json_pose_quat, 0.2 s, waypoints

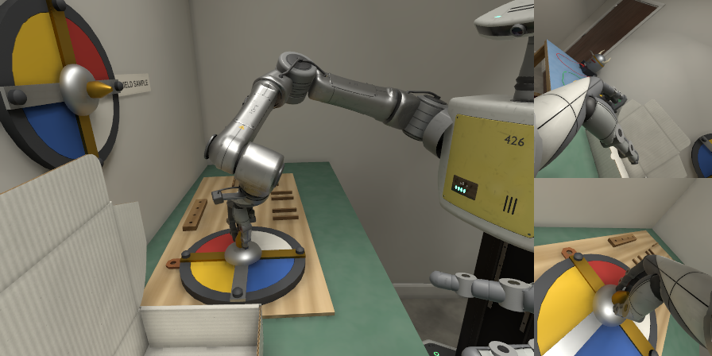R 640 -169 77, 0 0 -100, 10 -99 0, 22, tips 15 30 134, 26 68 136, 7 68 135, -11 45 62. L 538 298 249, 81 -59 2, -58 -81 -9, 104, tips 9 10 133, 25 -112 135, 6 -113 135, -11 -113 131. Base. Camera 747 447 452, -26 -90 -34, -96 29 -4
{"right": {"position": [0.640, -0.169, 0.077], "rotation": [0.001, 0.999, 0.052, 0.002], "gripper": 0.022, "thumb": [0.015, 0.030, 0.134], "index": [0.026, 0.068, 0.136], "middle": [0.007, 0.068, 0.135], "ring": [-0.011, 0.045, 0.062]}, "left": {"position": [0.538, 0.298, 0.249], "rotation": [0.190, 0.654, -0.245, 0.690], "gripper": 0.104, "thumb": [0.009, 0.010, 0.133], "index": [0.025, -0.112, 0.135], "middle": [0.006, -0.113, 0.135], "ring": [-0.011, -0.113, 0.131]}, "base": [0.000, 0.000, 0.000]}

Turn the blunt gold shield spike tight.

{"right": {"rotation": [0.002, 0.977, -0.215, 0.001], "gripper": 0.007, "thumb": [0.016, 0.038, 0.132], "index": [0.025, 0.063, 0.134], "middle": [0.007, 0.066, 0.134]}, "left": {"rotation": [0.190, 0.654, -0.246, 0.690]}}
